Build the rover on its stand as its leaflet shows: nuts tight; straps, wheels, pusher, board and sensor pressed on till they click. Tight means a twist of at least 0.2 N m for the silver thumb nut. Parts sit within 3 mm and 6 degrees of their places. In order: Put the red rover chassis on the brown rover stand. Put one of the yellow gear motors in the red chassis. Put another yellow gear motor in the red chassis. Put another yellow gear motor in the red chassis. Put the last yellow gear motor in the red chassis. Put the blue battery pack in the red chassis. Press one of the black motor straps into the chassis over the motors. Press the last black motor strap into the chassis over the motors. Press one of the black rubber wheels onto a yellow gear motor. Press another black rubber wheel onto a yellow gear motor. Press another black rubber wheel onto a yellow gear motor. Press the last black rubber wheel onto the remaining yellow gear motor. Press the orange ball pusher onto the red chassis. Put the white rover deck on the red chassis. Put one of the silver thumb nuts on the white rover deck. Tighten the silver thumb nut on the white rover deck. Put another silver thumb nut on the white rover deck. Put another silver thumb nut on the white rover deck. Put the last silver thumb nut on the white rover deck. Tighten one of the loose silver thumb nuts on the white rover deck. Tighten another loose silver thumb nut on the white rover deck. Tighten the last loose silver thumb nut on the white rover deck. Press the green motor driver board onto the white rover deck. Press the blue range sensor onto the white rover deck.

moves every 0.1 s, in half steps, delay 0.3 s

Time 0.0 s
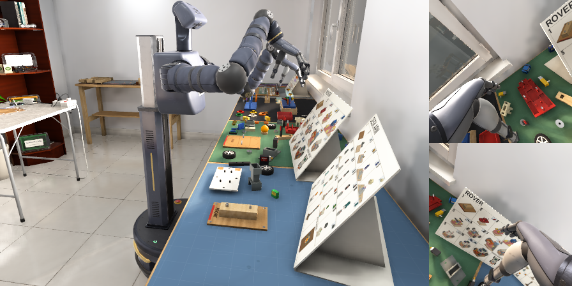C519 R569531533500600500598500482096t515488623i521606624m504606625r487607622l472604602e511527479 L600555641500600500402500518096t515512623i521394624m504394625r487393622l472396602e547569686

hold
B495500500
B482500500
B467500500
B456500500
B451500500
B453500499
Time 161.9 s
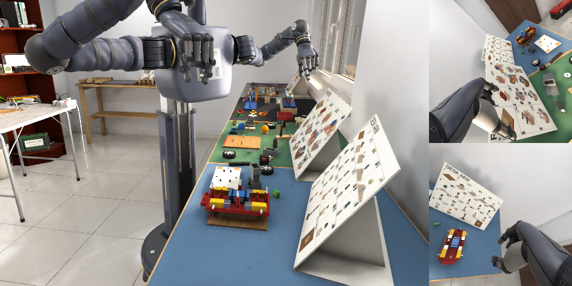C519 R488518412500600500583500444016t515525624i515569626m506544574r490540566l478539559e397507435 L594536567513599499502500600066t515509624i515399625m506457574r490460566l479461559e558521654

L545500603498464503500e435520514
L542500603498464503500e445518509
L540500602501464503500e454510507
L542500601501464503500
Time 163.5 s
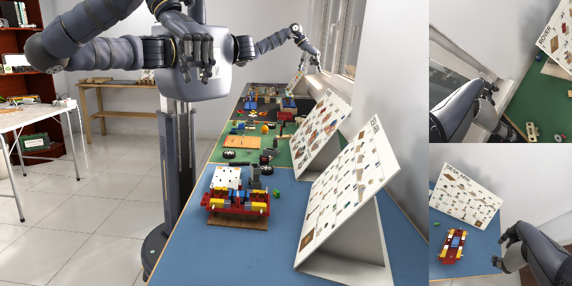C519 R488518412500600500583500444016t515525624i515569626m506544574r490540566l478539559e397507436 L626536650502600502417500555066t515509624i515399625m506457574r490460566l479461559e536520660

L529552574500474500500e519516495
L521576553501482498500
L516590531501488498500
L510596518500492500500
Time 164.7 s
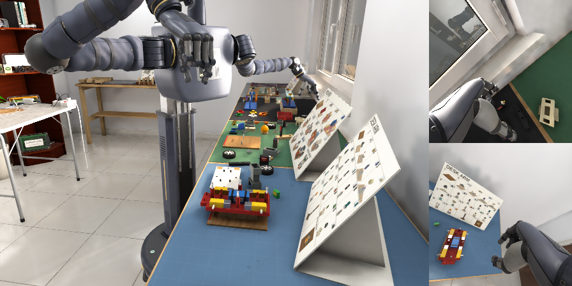C519 R488518412500600500583500444016t515525624i515569626m506544574r490540566l478539559e397507435 L637582677500600500403500526066t515509624i515399625m506457574r490460566l479461559e542535656

L501570503
L500552500
L500528500
hold
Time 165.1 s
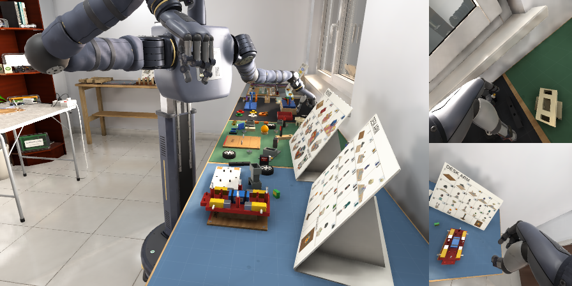C519 R488518412500600500583500444016t515525624i515569626m506544574r490540566l478539559e397507436 L638601679500600499403500523066t515509624i515399625m506457574r490460566l479461559e546543652

hold
hold
hold
hold
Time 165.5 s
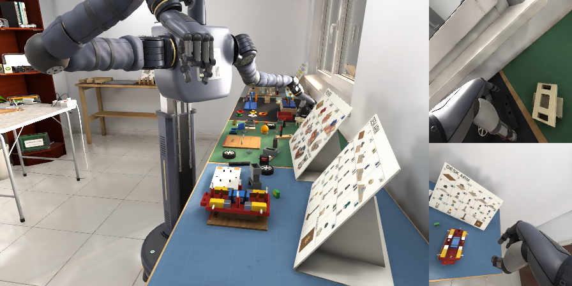C519 R488518412500600500583500444016t515525624i515569626m506544574r490540566l478539559e397507436 L638606679500600500403500523066t515509624i515399625m506457574r490460566l479461559e547546650

hold
L500514500
L498528499
L498534499
L498530499
L500518500
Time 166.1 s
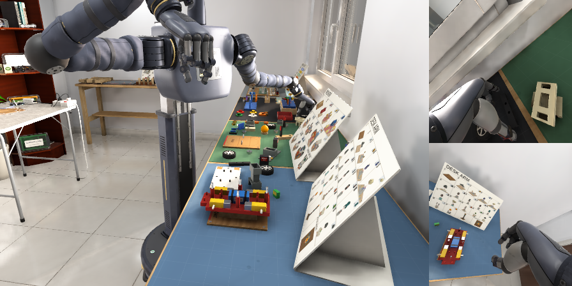C519 R488518412500600500583500444016t515525624i515569626m506544574r490540566l478539559e397507436 L638608679500600500403500523066t515509624i515399625m506457574r490460566l479461559e548546649

hold
hold
Li500498499
hold
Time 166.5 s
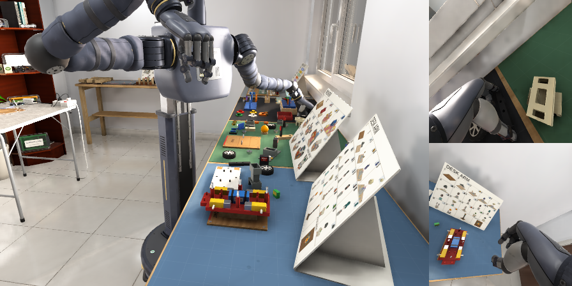C519 R488518412500600500583500444016t515525624i515569626m506544574r490540566l478539559e397507435 L638613679500600500403500523067t515509624i515399625m506457574r490460566l479461559e549549648

Li501497499
Lt500493501i500503500
Li500503500
Lt500493501
Lt500497500i500499499
L499502502t500487502i500508502m500500499r500500499l500500499
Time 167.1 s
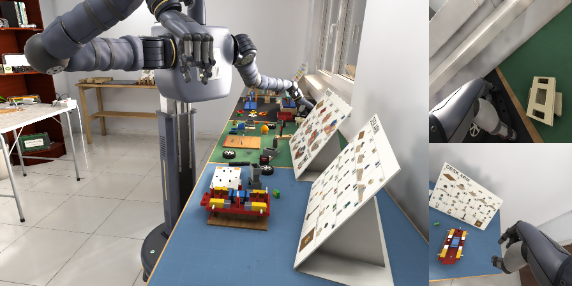C519 R488518412500600500583500444016t515525624i515569626m506544574r490540566l478539559e397507436 L638613679500600500403500523062t515507624i515402626m506457574r490460566l479461559e549549648

L499500502t501474501i501522502m500500497r500500497l500500497
L499498502t502463500i502534501
L500494500t501464499m500500497r500500497l501499497
L498484499t501462499i501531500m500500497r500500497l501499498
L500468500i501528500m500500497l501499498
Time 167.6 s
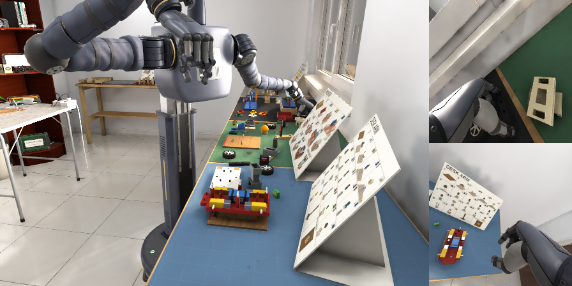C519 R488518412500600500583500444016t515525624i515569626m506544574r490540566l478539559e397507436 L638613679500600500403500523056t515503625i515407627m506457572r490460563l479461557e549548648

L500456500i501528500m500500497r500500497l500500498
L501454498
L501466498t502461499i501528500m500500497r500499497l500500498
L500484500
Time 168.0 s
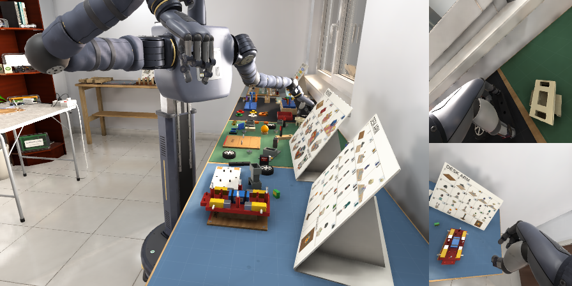C519 R488518412500600500583500444016t515525624i515569626m506544574r490540566l478539559e397507435 L638607679500600500403500523057t515504625i515409627m506457568r490460560l479460554e547546650

Li501528500m500500497l500499498
Li501528500r499499498
hold
Lm500499499r500499499l500499499
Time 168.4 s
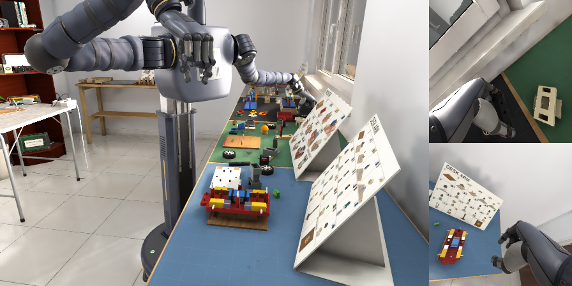C519 R488518412500600500583500444016t515525624i515569626m506544574r490540566l478539559e397507435 L637602679500600500403500523057t515504625i515409627m506456566r490459558l479460552e546544651

hold
Lm500499499r500498499
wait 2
L499470497
L499438494
L495414492500502500500
L495400490
